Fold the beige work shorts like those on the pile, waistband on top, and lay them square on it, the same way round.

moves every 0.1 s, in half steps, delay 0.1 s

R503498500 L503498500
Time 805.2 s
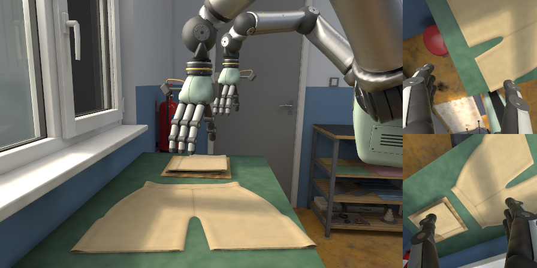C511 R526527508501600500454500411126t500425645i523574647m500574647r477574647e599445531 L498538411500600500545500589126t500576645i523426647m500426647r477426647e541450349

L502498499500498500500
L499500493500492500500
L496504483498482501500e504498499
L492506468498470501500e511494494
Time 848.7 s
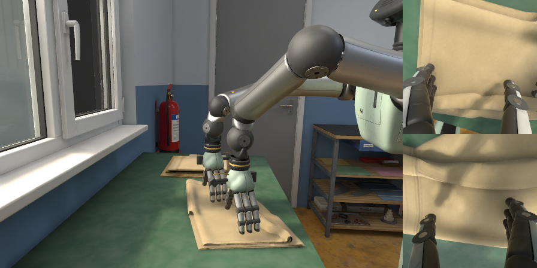C511 R511602497500600501533500405126t500424645i523574646m500574647r477574646e573506530 L528603447501600500468500595126t500576645i523426647m500426646r477426647e555489390

R504502502
L504500502
R504500502 L504500502
R504500502
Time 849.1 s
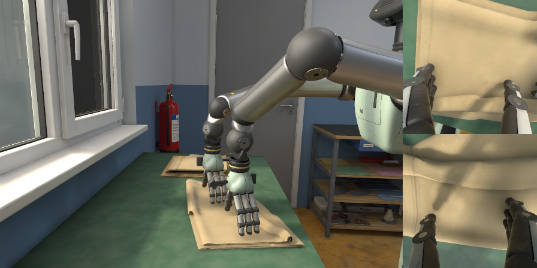C511 R511602497500600501532500405126t500424645i523574646m500574647r477574646e573506530 L528604447501600500468500595126t500576645i523426647m500426646r477426647e555490390

R504502502 L501500502
hold
R504500502 L503500500
R504500502 L503500500
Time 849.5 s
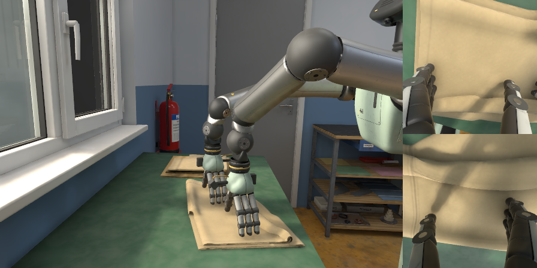C511 R511603497500600501532500405126t500424645i523574646m500574647r477574646e573507530 L528604447501600500468500595126t500576645i523426647m500426646r477426647e555490390

hold
R504500502 L501500502
R504500502
R504500502
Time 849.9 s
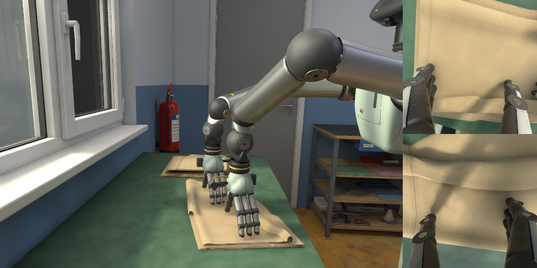C511 R511603497500600501532500405126t500424645i523574646m500574647r477574646e573507530 L528605447501600500468500595126t500576645i523426647m500426646r477426647e555490391

hold
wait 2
R504500502 L503500500
hold
L503502500
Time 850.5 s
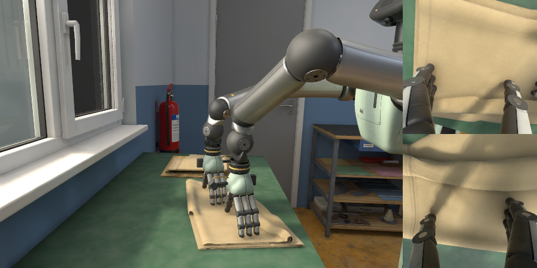C511 R511604497500600501532500405126t500424645i523574646m500574647r477574646e573507530 L528605447501600500468500595126t500576645i523426647m500426646r477426647e555490391

R504500502
hold
R504500502 L503500503
R503500503
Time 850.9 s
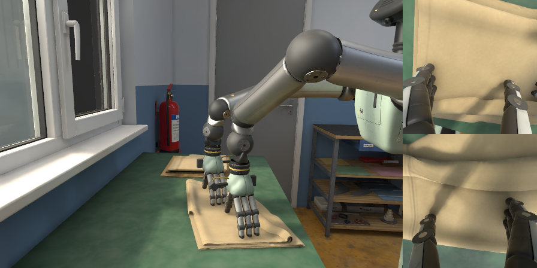C511 R511604497500600500532500405126t500424645i523574646m500574647r477574646e573508530 L528605447501600500468500595126t500576645i523426647m500426646r477426647e555491391

R504502502 L503500500
L503500500
R503500500
L501500502
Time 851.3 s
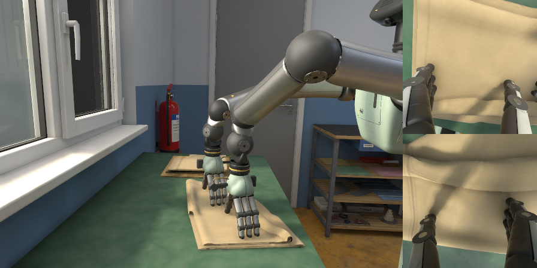C511 R511605497500600500532500405126t500424645i523574646m500574647r477574646e573508530 L528606447501600500468500595126t500576645i523426647m500426646r477426647e555491391

R504500502 L501502502
hold
L503500500
L503500500
R504500502
Lt500499500
